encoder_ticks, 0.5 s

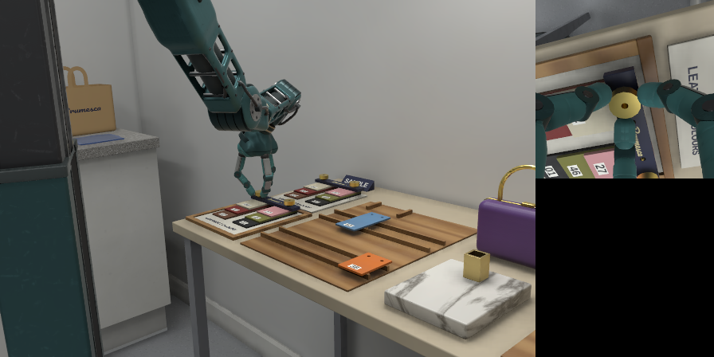R joints -51 37 59 39 -106 80, 332 411 843, 0 0 -100, 93 -36 1, 25, tips 0 -21 152, 18 10 152, -18 11 152. Torso joints 695. Base. Camera 4 -830 1193, 26 93 -24, 96 -28 -4
1472,2472,2723,2495,837,2960,25,0,-21,152,18,10,152,-18,11,152,695,0,0,2048

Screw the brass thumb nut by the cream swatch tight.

1462,2525,2614,2456,779,2791,6,0,-16,150,10,6,149,-11,6,149,695,0,0,2048
